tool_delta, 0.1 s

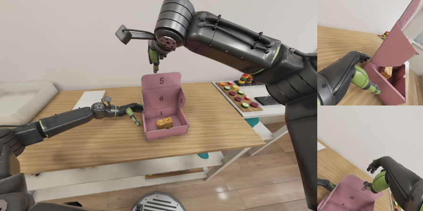R -17 172 420, -7 94 34, -19 -35 92, 35, tips 15 22 124, 24 71 125, 6 72 125, -10 40 66, -21 39 60. L -79 439 383, 83 42 -35, -39 0 -92, 96, tips 15 12 123, 21 -106 124, 4 -106 126, -13 -107 122, -28 -104 103. Base. Head 8 43. Camera 499, 0 68 73, 100 0 0

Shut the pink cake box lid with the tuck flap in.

R501498508500500500495t500504500i500496500m500496500l499500499 L501502503500500500499t500500501i500500500m500500500r500500500l500499499 E500500
